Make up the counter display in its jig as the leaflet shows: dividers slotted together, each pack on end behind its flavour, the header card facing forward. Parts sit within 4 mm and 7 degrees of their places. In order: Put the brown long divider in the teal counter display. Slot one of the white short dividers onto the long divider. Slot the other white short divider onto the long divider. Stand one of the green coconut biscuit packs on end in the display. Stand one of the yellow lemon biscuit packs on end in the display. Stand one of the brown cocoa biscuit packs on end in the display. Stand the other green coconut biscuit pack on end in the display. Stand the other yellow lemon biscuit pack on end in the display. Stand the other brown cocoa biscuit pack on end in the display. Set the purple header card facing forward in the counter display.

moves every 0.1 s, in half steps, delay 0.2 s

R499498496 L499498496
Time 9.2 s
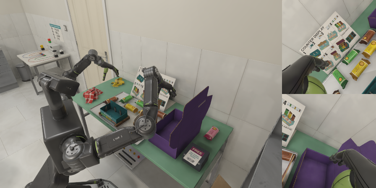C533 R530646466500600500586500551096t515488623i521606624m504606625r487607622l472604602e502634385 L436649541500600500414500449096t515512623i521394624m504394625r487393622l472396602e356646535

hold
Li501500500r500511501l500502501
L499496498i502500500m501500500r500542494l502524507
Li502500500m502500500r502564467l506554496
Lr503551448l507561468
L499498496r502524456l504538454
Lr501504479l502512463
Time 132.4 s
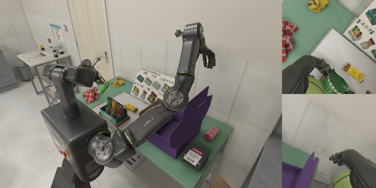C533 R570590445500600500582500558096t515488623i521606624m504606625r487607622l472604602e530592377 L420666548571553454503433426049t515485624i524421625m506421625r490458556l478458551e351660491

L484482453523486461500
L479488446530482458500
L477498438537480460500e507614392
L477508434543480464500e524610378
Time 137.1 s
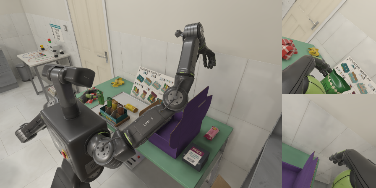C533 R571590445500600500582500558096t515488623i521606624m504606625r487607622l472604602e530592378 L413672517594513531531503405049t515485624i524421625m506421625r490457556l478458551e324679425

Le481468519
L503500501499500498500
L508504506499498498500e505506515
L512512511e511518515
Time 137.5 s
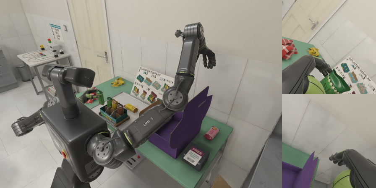C533 R571590445500600500582500558096t515488623i521606624m504606625r487607622l472604602e530592378 L413672517594513531530503405049t514485624i524422625m507421625r490457556l478458551e319672429

L515520512499498498500e517524513
L511526509e518526504
L506530504t504471493e517526494
L500534500e516526486
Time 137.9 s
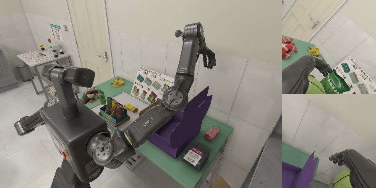C533 R571590445501600500582500558096t515488623i521606624m504606625r487607622l472604602e530592378 L416676520594512532532502405049t514485624i524422625m507421625r490457556l478458551e322676433

L499534496501498502500e518530479
L500534494501490502500e530540471
L500534494500478500500e545554459
L502536493498464501500e572572444
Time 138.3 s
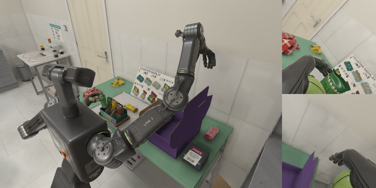C533 R571590445500600500582500558096t515488623i521606624m504606625r487607622l472604602e530592378 L417683520594511533533502406049t516485624i524422625m507421625r490457556l478458551e327683428

L502536493496454501500t497470493m498514497e598580433
L502534493496454499500e610574433
L504532494497462499500t500478494i498514498m499513497e606558440
L504532494500476500500t500494499i499509499m500506499e580534456
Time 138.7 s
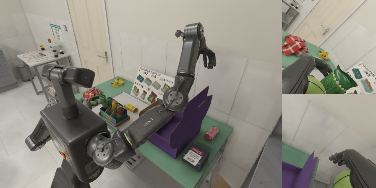C533 R571590445500600500582500558096t515488623i521606624m504606625r487607622l472604602e530592378 L417688520584512553553503416032t517474623i524427625m507427624r490457556l478458551e340695418

L505532496500490500500t499504503i500505500m500503501r500500501l500500501
L503526497t498511505i501501501m500499502r500501502l501501502
L502516499t497513505i501499501m500497502r500501503l501501503
Lr500501504l501501503
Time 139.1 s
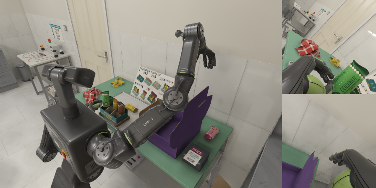C533 R571590445500600500582500558096t515488623i521606624m504606625r487607622l472604602e530592378 L417696519572512568569502427003t518455619i523438624m506438623r490457557l478458551e358703407

Lt498504502i500502499m500502500
Lt499500501i500504500m500504500
Lt499499500i500504499
Lt499499500m500503499
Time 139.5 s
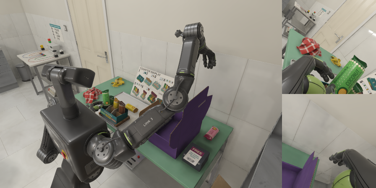C533 R571590445500600500582500558096t515488623i521606624m504606625r487607622l472604602e530592378 L417697519572512568568502427010t517462622i523438624m506437624r490459561l479459555e358703407

Lt499497499i499505499m500503499
L500498500t499496499m500503499
Lt499495499i499504499r500500499
Lt500495499i499504499m500503500l500500499
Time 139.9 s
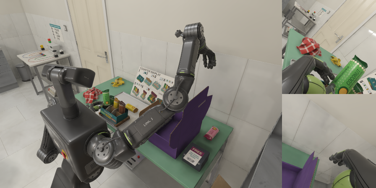C533 R571590445500600500582500558096t515488623i521606624m504606625r487607622l472604602e530592378 L417697519572512568568502427005t517461622i524440624m506441623r490459561l479459555e358703407

Lt500495499i499505499
Lt501495498i499506498m500504499r500500499
Lt501494498i500506498m500504498
Lt501494498i499507498m500504498r500499499l500500499
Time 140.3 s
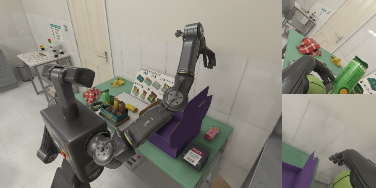C533 R571590445500600500582500558096t515488623i521606624m504606625r487607622l472604602e530592378 L417697519572512568569502427000t516455620i523443624m506444623r490459560l478460554e358703407

Lt500499500i500503499m500501500r500499497l500499498
Lt499508503i500500501m500497502
Lt499508503
Lr500500501l501500501
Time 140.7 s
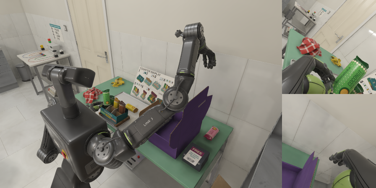C533 R571590445500600500582500558096t515488623i521606624m504606625r487607622l472604602e530592378 L417697519572512568569502427000t516454620i523444624m506446623r490458558l478459553e358703407

Lt500497499i500503499m500502500
L501498497498498501500t500499500i500501500m501500500l501501502
L503496497494494500500t500508501i500494500m500493501r500501505l501501504
L506492498494492500500t499517502i501487500m500487501l500500503
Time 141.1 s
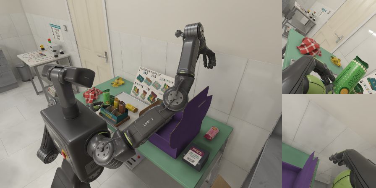C533 R571590445500600500582500558096t515488623i521606624m504606625r487607622l472604602e530592378 L417697519572512568569502427000t516459622i523444625m506444624r490458558l479459553e358704407

L508492499494492502500t499517502i501486500m500487501l500500503e504506518
L509492501492490501500t500514502i500490501r500500502e500506525
L510494503492490501500t500507501r500500502l500500502e503508528
L507496502494494500500t500502500e505506520
